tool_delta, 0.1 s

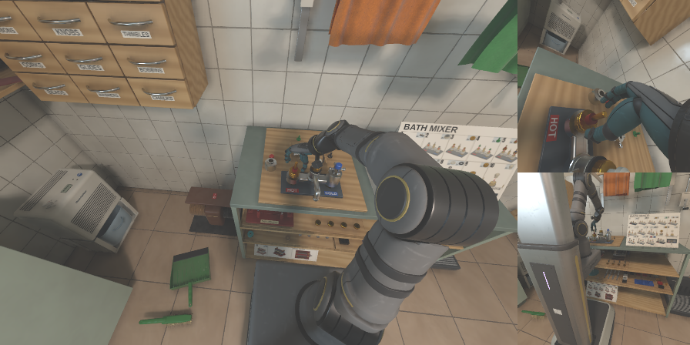R 135 517 462, 0 100 0, -73 0 68, 54, tips 13 6 105, 18 73 106, 3 73 105. Base. Camera 1406, 0 77 63, 100 0 0

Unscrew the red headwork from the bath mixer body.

R501500505500500500501t500500500i500499500m500499500 B500500500
